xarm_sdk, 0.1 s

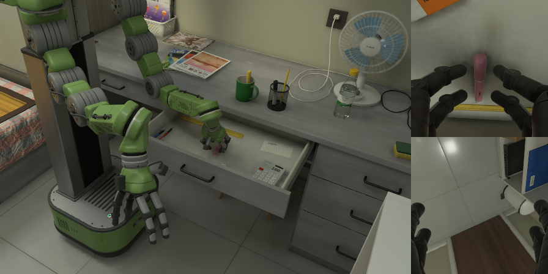R 670 -518 285, 27 -35 -90, 92 -19 35, 126, tips 18 -74 147, 18 74 147, -18 74 147, -18 -74 147. L 539 140 39, -5 42 -91, -99 -12 0, 30, tips 19 23 147, 18 -23 147, -18 -23 147, -18 23 146. Camera 1073 -966 997, -38 71 -60, 87 49 4
right.set_servo_cartesian([669.9, -518.3, 285.3, 158.7, 15.7, 72.5])
right.set_gripper_position(850)
right.move_thumb(18.4, -73.8, 146.7)
right.move_index(18.4, 73.6, 146.7)
right.move_middle(-18.4, 73.6, 146.7)
right.move_ring(-18.4, -73.6, 146.7)
left.set_servo_cartesian([539.0, 139.8, 38.6, 179.9, 25.1, -83.1])
left.set_gripper_position(204)
left.move_thumb(18.6, 23.1, 146.7)
left.move_index(18.4, -23.2, 146.5)
left.move_middle(-18.4, -23.1, 146.5)
left.move_ring(-18.4, 23.1, 146.5)

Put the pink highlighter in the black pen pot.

right.set_servo_cartesian([669.8, -518.3, 285.3, 158.7, 15.7, 72.5])
left.set_servo_cartesian([538.9, 145.5, 25.6, 180.1, 25.1, -83.2])
left.set_gripper_position(171)
left.move_thumb(18.6, 19.4, 146.6)
left.move_index(18.4, -19.5, 145.6)
left.move_middle(-18.4, -19.3, 145.6)
left.move_ring(-18.4, 19.3, 145.5)
